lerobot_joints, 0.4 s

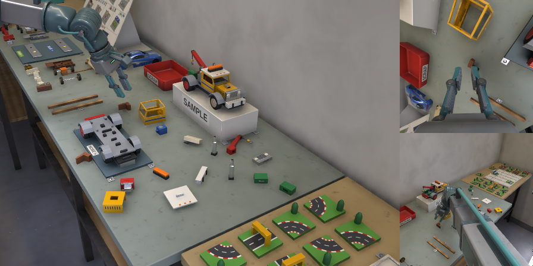R joints 30 79 101 92 14 -62 27, 693 -309 69, 38 4 -93, -81 -47 -35, 20. Torso joints 708. Base. Camera 386 -1425 620, 39 76 -53, 89 -45 1
{"j1.pos": 29.7, "j2.pos": 79.5, "j3.pos": 100.9, "j4.pos": 91.6, "j5.pos": 14.5, "j6.pos": -62.0, "j7.pos": 27.1, "grip.pos": 21, "t1.pos": 708.2, "forward.pos": 0.0, "left.pos": 0.0, "turn_left.pos": 0.0}

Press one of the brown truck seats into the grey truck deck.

{"j1.pos": 32.8, "j2.pos": 75.9, "j3.pos": 80.5, "j4.pos": 71.3, "j5.pos": 29.9, "j6.pos": -49.0, "j7.pos": 59.4, "grip.pos": 21, "t1.pos": 708.2, "forward.pos": 0.0, "left.pos": -0.2, "turn_left.pos": 0.0}
